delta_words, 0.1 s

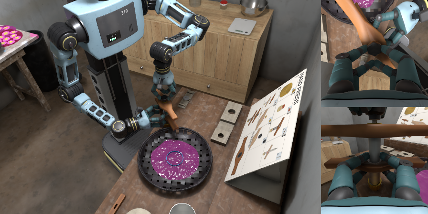R -50 858 781, 92 0 38, 38 0 -92, 16, tips 19 -16 129, 19 16 130, -19 20 131, -19 -20 130. L -42 760 800, 0 100 -1, -98 0 18, 22, tips 19 19 129, 19 -19 131, -19 -4 125, -19 5 125. Base. Camera 1745, -6 72 69, 100 8 0

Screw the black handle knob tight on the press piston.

R left 1 down 1 tipaway 0 close 15t500532479i500454460m500450457r500550458 L right 11 up 1 near 6 cw 39 close 15t500468483i500546466m500529477r500471477 B500500500
